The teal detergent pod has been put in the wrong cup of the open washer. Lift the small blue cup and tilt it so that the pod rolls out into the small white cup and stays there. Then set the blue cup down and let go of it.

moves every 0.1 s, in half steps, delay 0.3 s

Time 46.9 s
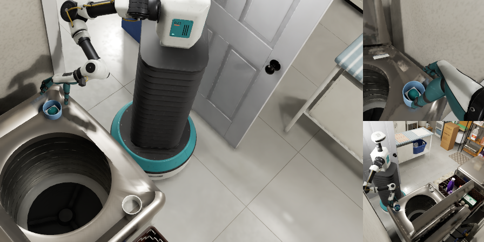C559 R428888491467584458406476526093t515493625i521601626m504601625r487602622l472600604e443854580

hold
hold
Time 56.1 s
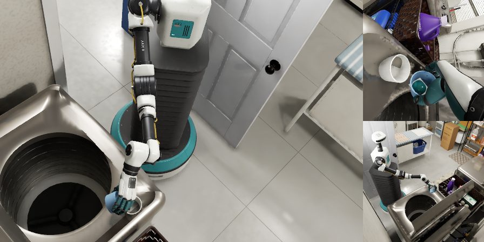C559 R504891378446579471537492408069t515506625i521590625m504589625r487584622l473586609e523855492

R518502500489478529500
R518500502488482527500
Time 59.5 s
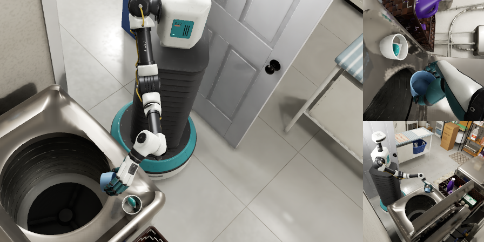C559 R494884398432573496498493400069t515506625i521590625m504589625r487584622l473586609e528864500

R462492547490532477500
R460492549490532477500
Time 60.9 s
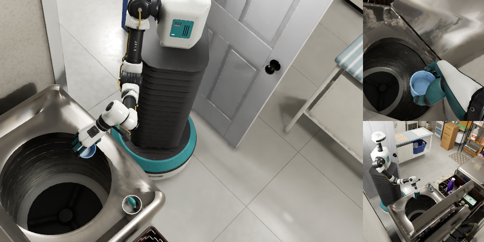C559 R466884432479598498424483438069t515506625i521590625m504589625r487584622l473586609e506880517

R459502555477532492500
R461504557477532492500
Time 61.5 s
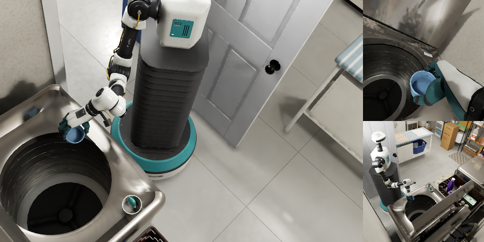C559 R453886448486597479406480472069t515506625i521590625m504589625r487584622l473586609e492886533

R463510553476532500500
R463512553476532502500
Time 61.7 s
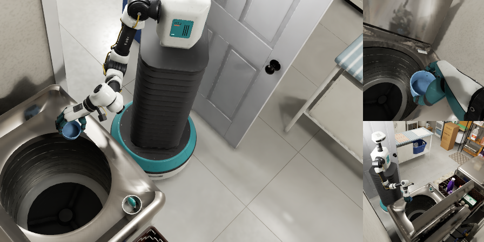C559 R449887453484595472403479485069t515506625i521590625m504589625r487584622l473586609e488887540

R465514553474532502500
R465516551474532504500
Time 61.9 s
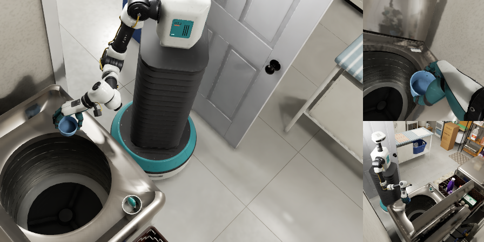C559 R444888458481592466402479497069t515506625i521590625m504589625r487584622l473586609e483887546

R463518553478530504500
R457526556488518503500
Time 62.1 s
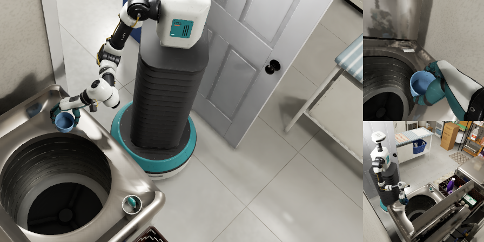C559 R440890463476589460403479510069t515506625i521590625m504589625r487584622l473586609e479886553

R452534562
R457540556
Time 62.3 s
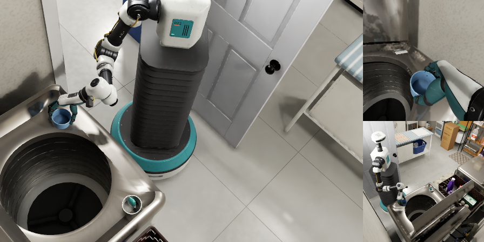C559 R436892469471584455405479523069t515506625i521590625m504589625r487584622l473586609e476885559

R468542543500500500500
R482538524
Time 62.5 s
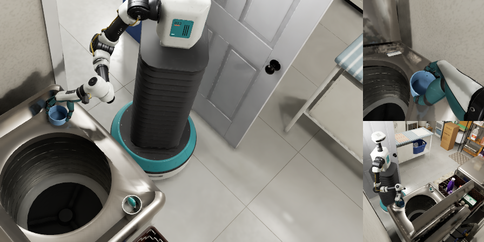C559 R431895475469583455406479526069t515506625i521590625m504589625r487584622l473586609e468881568

R493532511
R500520502
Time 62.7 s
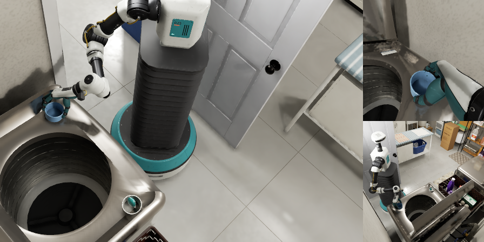C559 R427900480469583454406479526069t515506625i521590625m504589625r487584622l473586609e463876574

R502514500
hold
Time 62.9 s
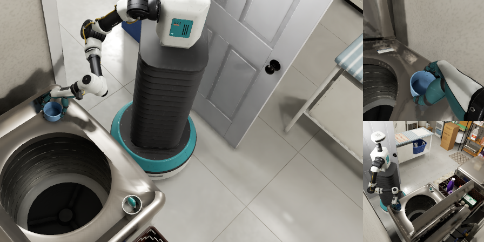C559 R426904481469583454406479526069t515506625i521590625m504589625r487584622l473586609e462875576

hold
hold
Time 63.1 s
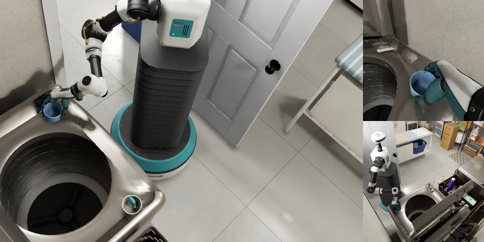C559 R426905481469583454406479526069t516506625i521590625m504589625r487584622l473586609e463876577

Rt497520499i501490501m500492500r500499499
R502502498t499507500i500497500m500497500r500499500
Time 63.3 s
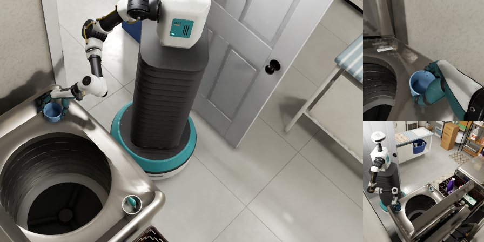C559 R426905481469583454406479526069t517506625i521590625m504589625r487583622l473586609e463876577

R502500498t500499500i500501500m500501500r500501500l500501500
Rt500497500i499503500m500503500r500504500l500502500
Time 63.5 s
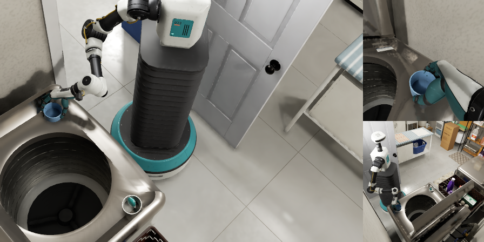C559 R426905481469583454406480526069t517506625i521591626m504589625r487583622l473586609e463876577

R502496498t500495500i500504500m500505500r500506500l501503500
R502490498t499483498i500514498m500516500r500519500l500514495
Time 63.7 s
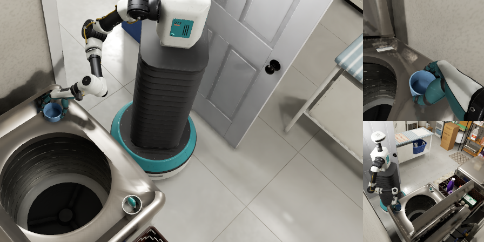C559 R426905481469583454406480526071t518505625i521592625m504590625r487584622l472587609e463876577

R504478498t498485498
R506466501i500507499l500509496
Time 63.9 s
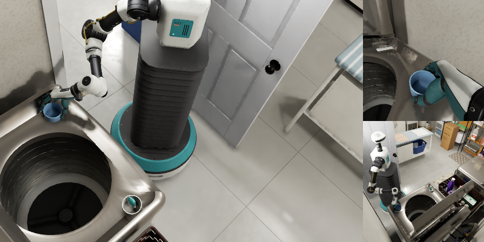C559 R426905481469584455406479526076t518502625i521594625m504592625r487587622l473589609e463876577

R510452499m500502500r500506500l499505497
R517442493
